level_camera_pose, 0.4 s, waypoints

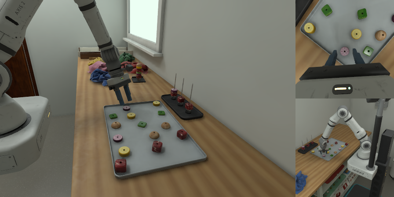R -90 360 746, 32 93 -19, -49 -1 -87, 50. Base. Camera 412, 2 42 91, 100 -4 0
R478590437532593481451499413050 B500500500

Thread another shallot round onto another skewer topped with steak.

R478598436532593481451499413050
